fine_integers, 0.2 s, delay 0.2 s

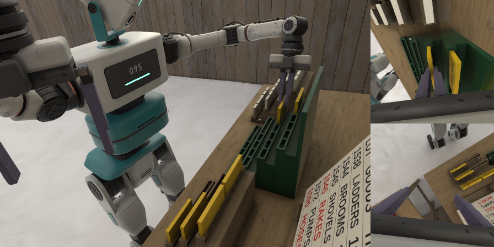R 390 -352 401, 0 0 -100, 52 86 0, 128. L 473 360 179, 5 -34 -94, 99 14 0, 9. Base. Camera 740 -436 612, -59 62 -52, 77 63 -13
39019,-35186,40088,8427,30249,60,12800,47328,36000,17892,18712,21569,-3291,887,0,0,0

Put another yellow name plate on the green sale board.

39016,-35191,40089,8428,30249,62,12800,47295,35962,16871,18716,21570,-3294,0,-2,1,0
